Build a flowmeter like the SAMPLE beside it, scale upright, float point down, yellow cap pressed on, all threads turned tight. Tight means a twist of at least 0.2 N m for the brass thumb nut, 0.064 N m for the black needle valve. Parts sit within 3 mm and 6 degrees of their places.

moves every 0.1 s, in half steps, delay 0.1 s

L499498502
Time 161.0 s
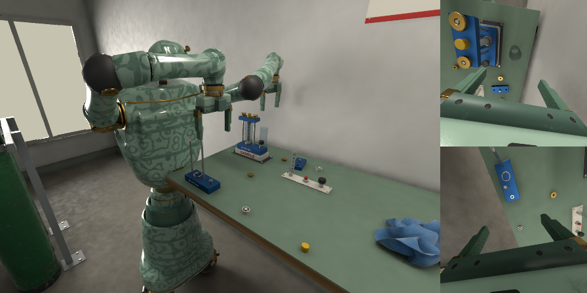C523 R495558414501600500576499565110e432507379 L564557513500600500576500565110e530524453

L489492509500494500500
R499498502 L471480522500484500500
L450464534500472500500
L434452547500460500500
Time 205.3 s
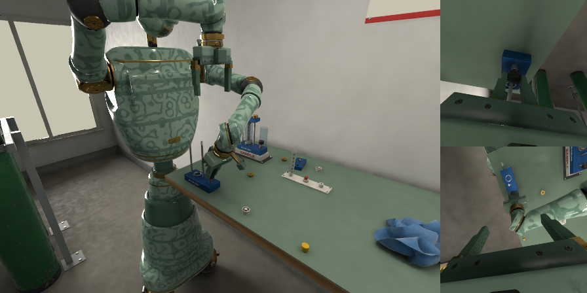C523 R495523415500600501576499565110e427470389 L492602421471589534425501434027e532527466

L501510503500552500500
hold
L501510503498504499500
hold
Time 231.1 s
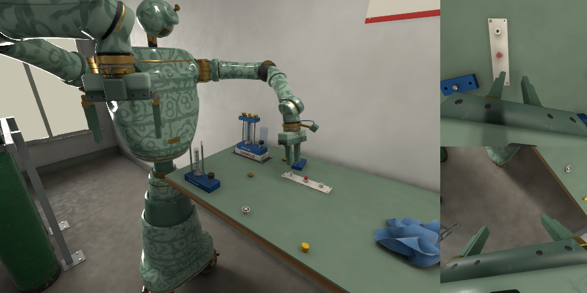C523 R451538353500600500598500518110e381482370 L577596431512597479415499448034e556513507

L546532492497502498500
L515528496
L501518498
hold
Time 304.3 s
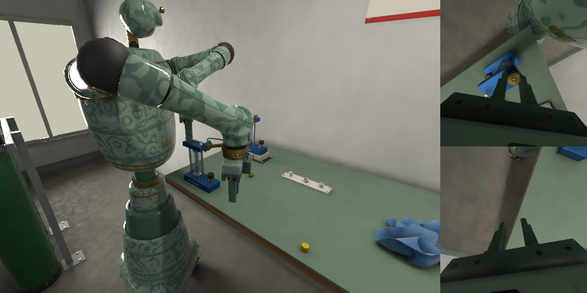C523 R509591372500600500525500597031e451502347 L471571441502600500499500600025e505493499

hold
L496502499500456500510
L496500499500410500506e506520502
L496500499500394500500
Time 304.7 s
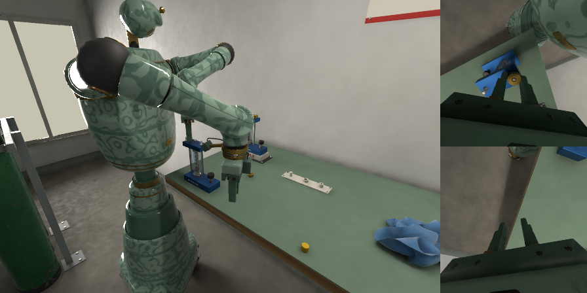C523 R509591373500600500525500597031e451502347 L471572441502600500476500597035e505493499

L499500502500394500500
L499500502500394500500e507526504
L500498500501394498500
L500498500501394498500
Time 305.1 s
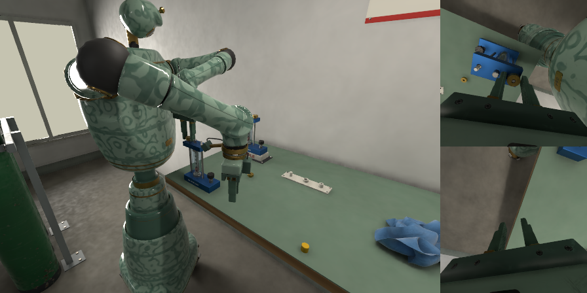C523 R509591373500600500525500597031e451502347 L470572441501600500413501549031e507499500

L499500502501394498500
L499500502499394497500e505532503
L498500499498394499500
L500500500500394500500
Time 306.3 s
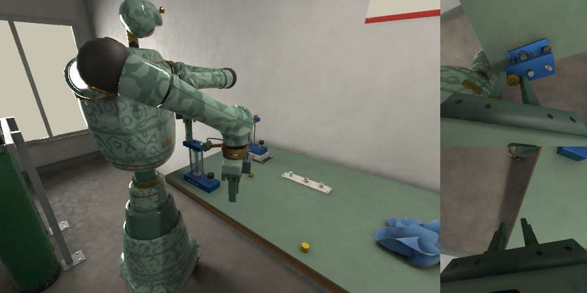C523 R509591373500600500525500597031e451502347 L471572441502600500537500407031e509519502

L498500499500394500500
L499500502501394498500
L500500500501402498500
L500498500498440499500
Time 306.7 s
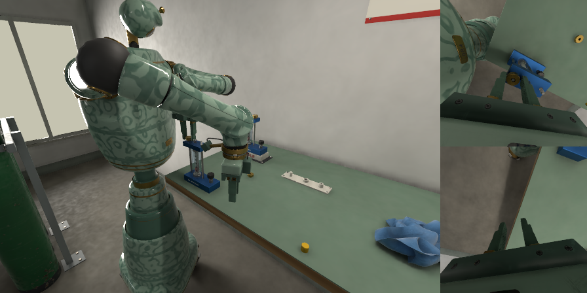C523 R509591373500600500525500597031e451502347 L471572441502600501593498462031e507527502

L499500502500488500488
L499500502500546500500
L500500500500594500500
L501502498500612500500
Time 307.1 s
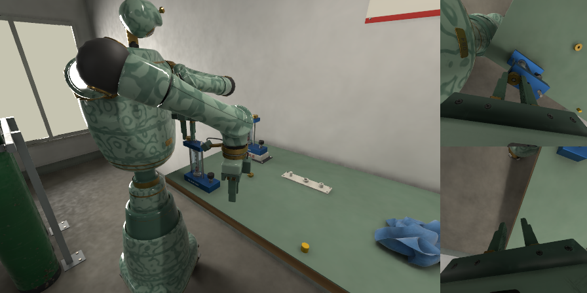C523 R509591373500600500525500597031e451502347 L470572441502600500589498455025e507528502

L501502498500616500500
L501502498500616500490
L501502498500616500500
L501502498500616500500e503468499
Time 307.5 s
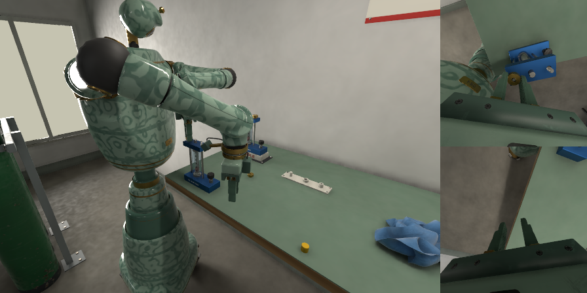C523 R509591373500600500525500597031e451502347 L470572441502600500523500403025e509519502

L502502497498618499500
L502502497498618499500
L501502496498616499500
L501502496499616502500
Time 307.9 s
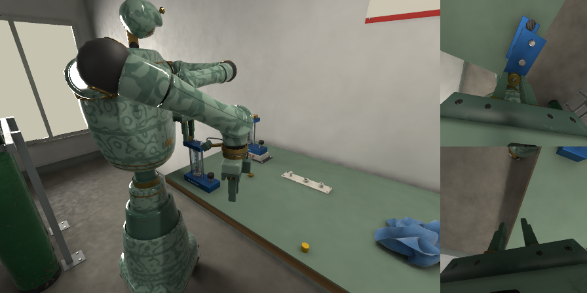C523 R509591373500600500525500597031e451502347 L470572441502600500440502420025e509511501

L501502496499616502500
L501502496497616501500
L501502496497616501500
L501502496499616502500
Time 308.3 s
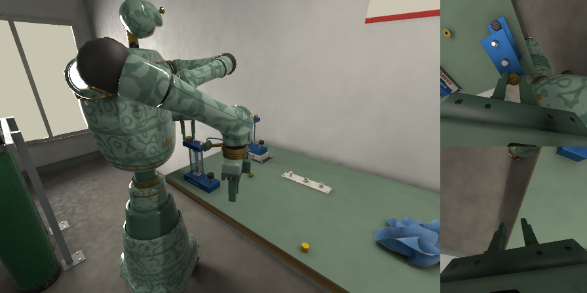C523 R509591373500600500525500597031e451502347 L470572441502600500400502495025e508503500

L499502497499616502500
L499502497499618502500
L499504497499618502500
L498502499498616499500
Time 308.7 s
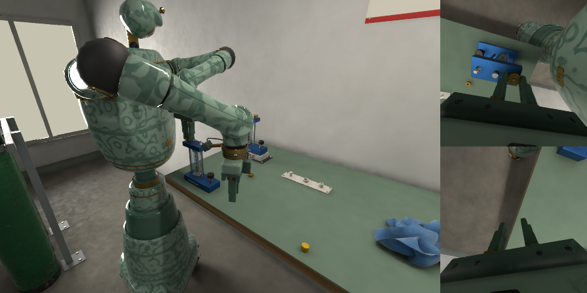C523 R509591373500600500525500597031e451502346 L471572441502600501433501574025e507497500

L498502499498608499500
L498502499500568500500
L498502499499524502500
hold
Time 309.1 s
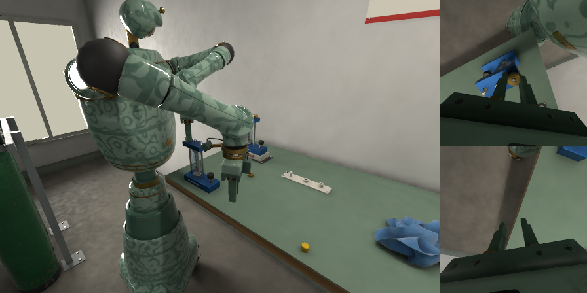C523 R509591373500600500525500597031e451502346 L471572441502600500489500599024e505493499

L497502501500502500500
R499500504 L497502501500502500510
R509504530500498500500 L497502501500502500506
R520508564500496500504 L498498499
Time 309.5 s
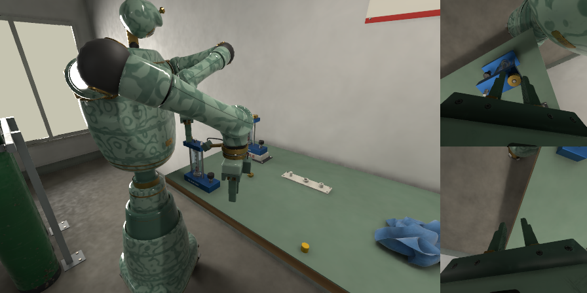C523 R509591374500600500525500597031e451502347 L471572441502600500490500599034e505493499

R532510596498494499500 L500476500
R539510618498492499506 L505454503500498500500
R539512625500490500500 L524450518499494497500
R539514625501490498504 L548458532497488491500
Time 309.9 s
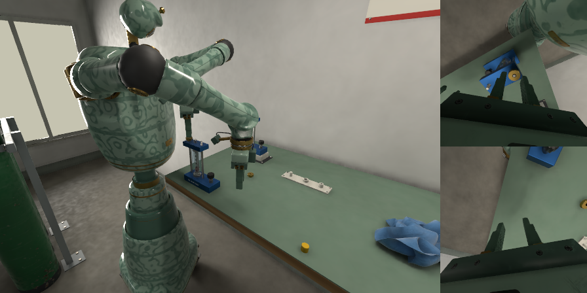C523 R516593396500600499519501598039e463504357 L472565441503600500489500599030e505490500

R540518626501490498500 L575458550496478485500
R540522626500490500503 L593454563493472481500e506468598
R540526623501490498500 L601456568490470479500e501472607
R537532617501492498500 L604460568488468478500
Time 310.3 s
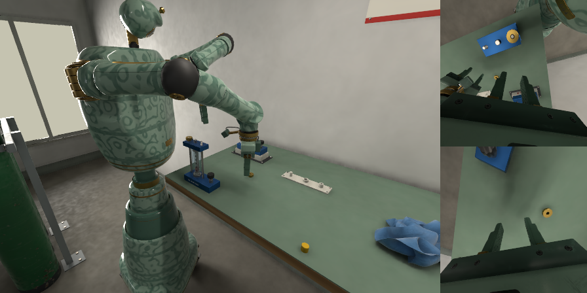C523 R526598423499600499512501599046e476510378 L489556453514599496472508596030e506482517

R531536598501494498500 L605462566488466478500
R522538571 L606464569486466478500
R513534535 L606466569484468477500
R504526508 L608466568484470477500
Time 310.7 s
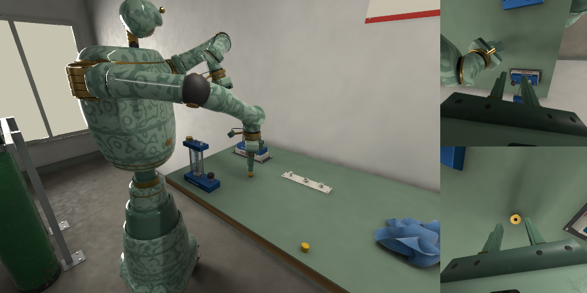C523 R531606442499600500508500600046e482519399 L513547469532594491452524584030e503478540

R501514498 L610466566483470479500
L603468565483472482500
L586472558489480488500
L565478546494492494500
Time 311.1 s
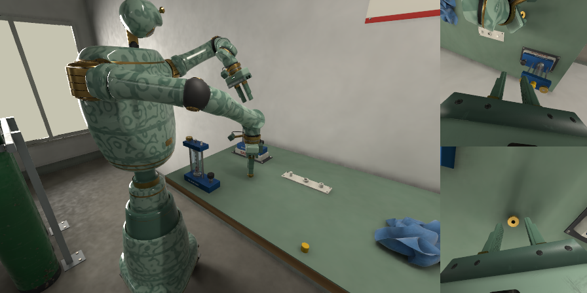C523 R532609443500600500508500600046e482522402 L535540484546588488440541569030e498481559

L537486525498498496500
hold
hold
hold
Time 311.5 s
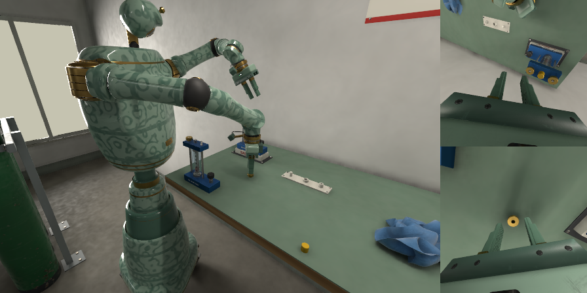C523 R532609443500600500508500600046e482522402 L542537488548587487439543567030e496483565

hold
hold
R501524498500500500494
R504544498500500500488
R503532499
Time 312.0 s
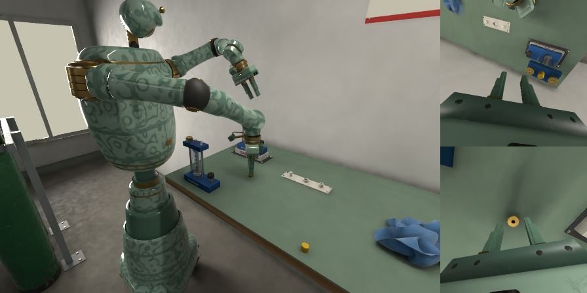C523 R532611442500600500508500600040e482524402 L542537488548587487440544567030e496483564

R500510500500500500485
hold
R497500501
hold
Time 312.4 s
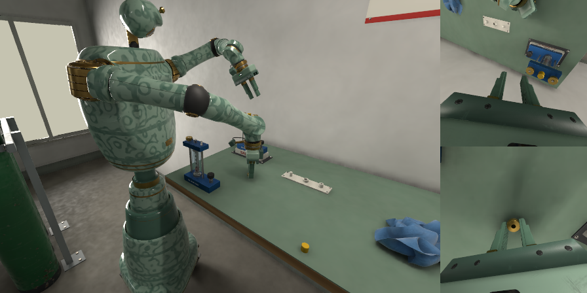C523 R532615442500600500508500600025e481527404 L542537488548587487440543567030e496483564

R500498500
R500488500500500500490
R496474499500498500500
R480458494500494500500
R462440489500486500500
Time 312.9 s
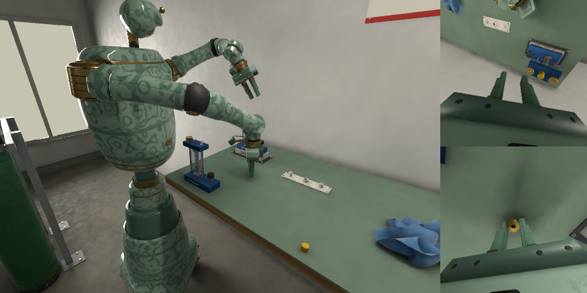C523 R532613442500600500508500600025e481525403 L542537488548587487440543567030e496483564

R445418485500478500500
R432400483501470503500
R426394481501466503500
R424394480499466502500
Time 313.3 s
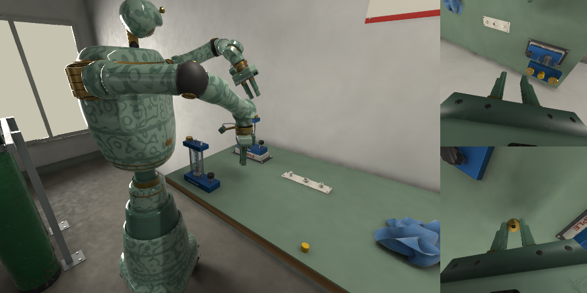C523 R521596439501600500492500600025e480509389 L542537488548587487440543567030e496483564

R422394479499468502500
R420398480498468503500
R414404478498466503500
R409418477501468503500
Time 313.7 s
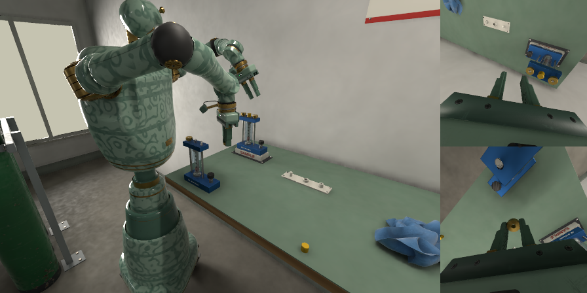C523 R504573435501600500467500594025e472490377 L542537488548587487440543567030e496483564

R416454477501478503500
R430490482499488502500
R459512489
R488522497
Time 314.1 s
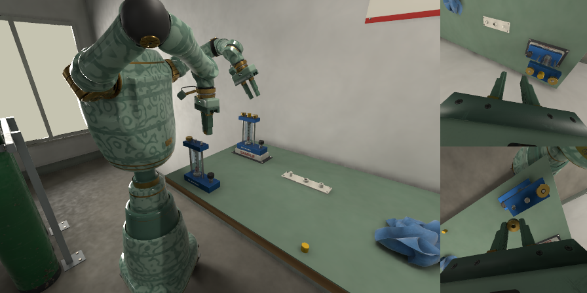C523 R487562431501600500451500587025e463481368 L542537488548587487440543567030e496483564

R499516502
R499504502
hold
R498498499
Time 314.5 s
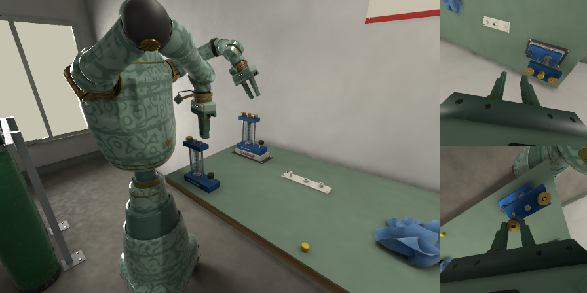C523 R485565431500600500451500587025e464483368 L542537488548587487439543567030e496483564

hold
hold
hold
R500500500
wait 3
R491504496
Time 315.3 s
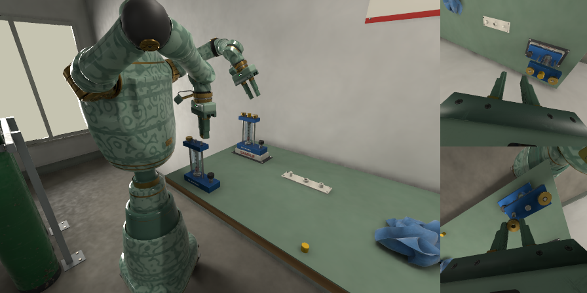C523 R485565430500600500451500587025e464483367 L542537488548587487440543567030e496483564

R482508495
R486508496
R494508498
R497508501
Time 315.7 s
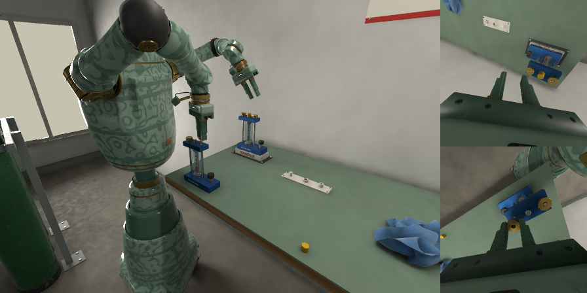C523 R483567430500600500451500587025e463483366 L542537488548587487440543567030e496483564

R500508500
R500510500
R500514500
R500514500
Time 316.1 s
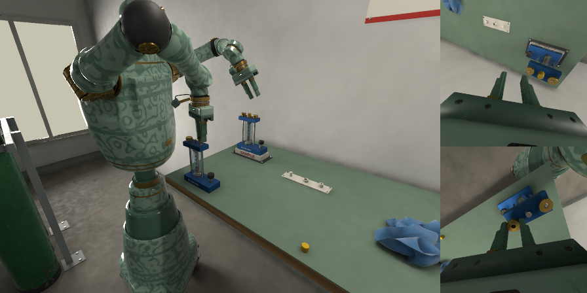C523 R483569430500600500451500587025e464485367 L542537488548587487440544567030e496483564

R500508500500508500500
R501502498500548500500e500500500
R501502498500592500500
R501502498500612500500
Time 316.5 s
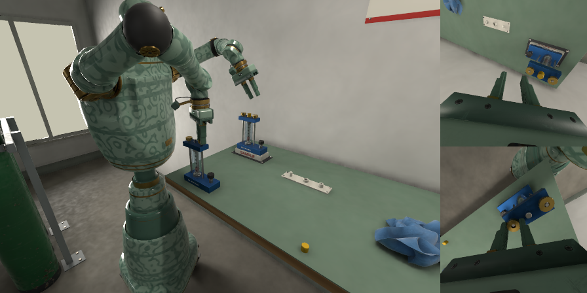C523 R483571429500600500465500594025e465486367 L542537488548587487440544567030e496483564

R500504500500616500500
R500504500500618500500
R500504500500618500500
R500504500500616500500
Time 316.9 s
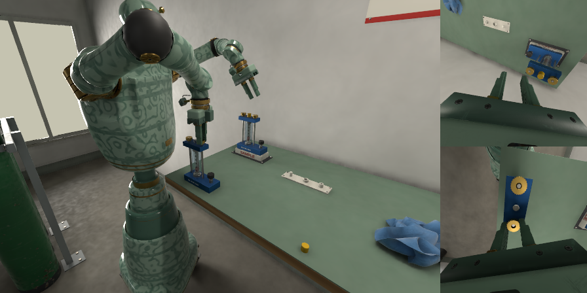C523 R483571429499600500549500587025e465489365 L542537488548587487440543567030e496483564

R500504500500616500500
R500504500498616499500
R500504500498616499500
R499504502500618500500
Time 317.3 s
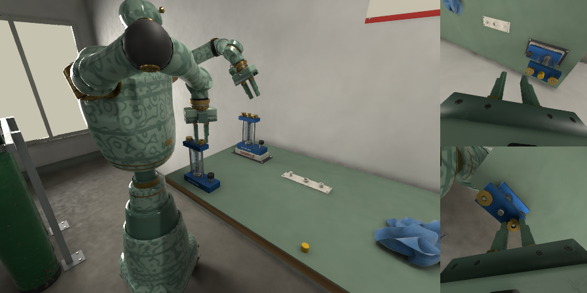C523 R482571429500600501598500518025e465493363 L542537488548587487440544567030e496483564

R499504502500618500500
R499504502500616500500
R501504503500616500500
R501504503500616500500
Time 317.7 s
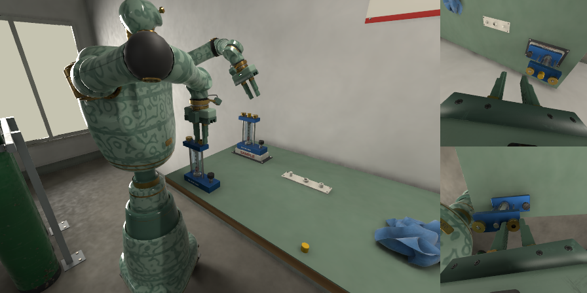C523 R482571429500600501576501435025e465499361 L542537488548587487440543567030e496483564

R501504503500616500500
R501504503500618500500
R501504503498618499500
R501504503498616499500
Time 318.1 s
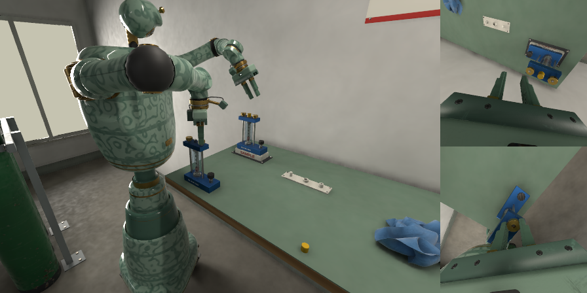C523 R482571429500600501497501400025e465505360 L542537488548587487440543567030e496483564

R501504503500616500500
R501504503500618500500
R501504503500616500500e502528501
R501504503500616500500
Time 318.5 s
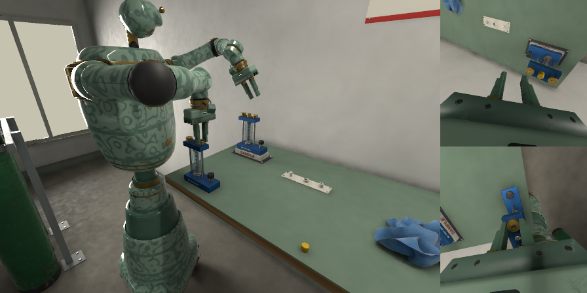C523 R482571429500600500421500439025e466511360 L542537488548587487440543567030e496483564

R502504501500616500500
R502504501500616500500
R501502503500610500500
R499502502500568500500
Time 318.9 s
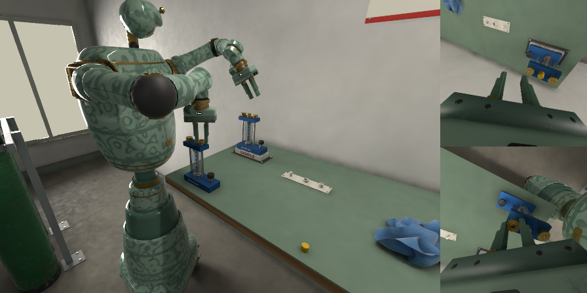C523 R483571429500600499403500523025e465518360 L542537488548587487440544567030e496483564

R499502502502524501500
hold
hold
R499500502500454500510
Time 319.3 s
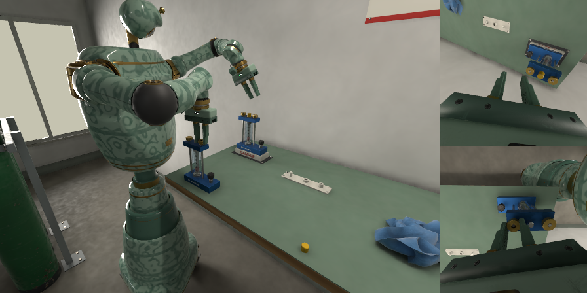C523 R483571429500600500414500551025e465520360 L542537488548587487440543567030e496483564

R499500502500406500506
R499500502502392501500
R499498502502392501500
R498498499500392500500
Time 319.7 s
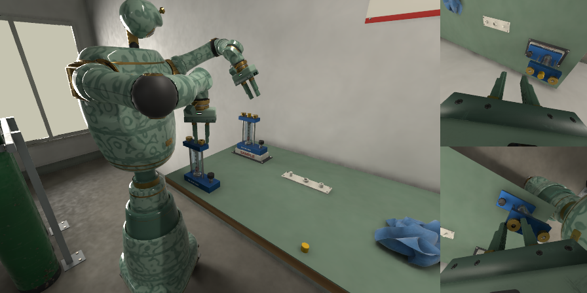C523 R483571430500600500400500497031e466516360 L542537488548587487439543567030e496483564

R498498499501392498500
R498498499503392499500
R498498499500390500500
R498500499500390500500
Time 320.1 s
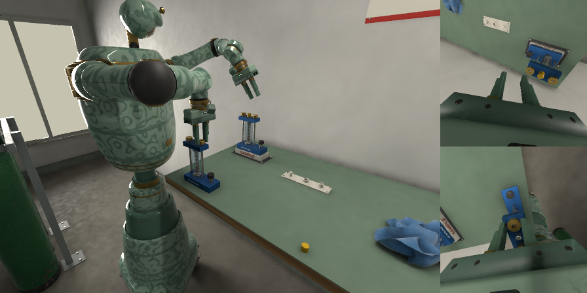C523 R482571430500600501435501424031e465509360 L542537488548587487440543567030e496483564

R500500500500392500500
R501498498500392500500
R498498499500392500500
R498500499500392500500
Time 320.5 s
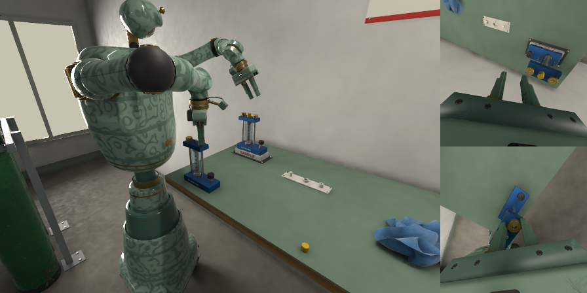C523 R483571429500600501513500401031e465503360 L542537488548587487440543567030e496483564

R500500500502392501500
R500498500502392501500
R498498499500390500500
R500498500500390500500
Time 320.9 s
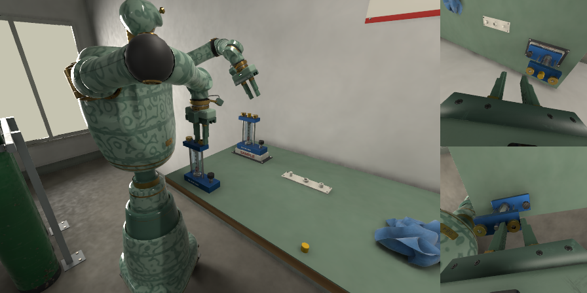C523 R482571429499600501582501443031e465498361 L542537488548587487440543567030e496483564

R500500500500392500500
R501500498500392500500
R500500500502392501500
R500498500502392501500
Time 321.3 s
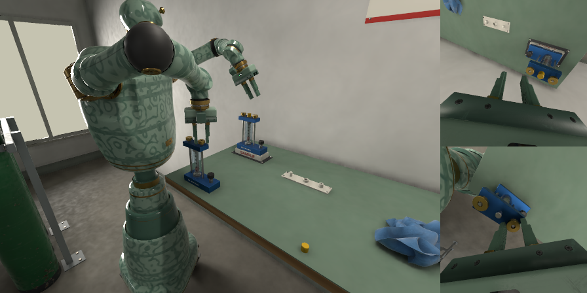C523 R483571429500600500597500523031e465494363 L542537488548587487440543567030e496483564

R500498500500390500500
R500500500500390500500
R499500502500392500500
R500498500500392500500
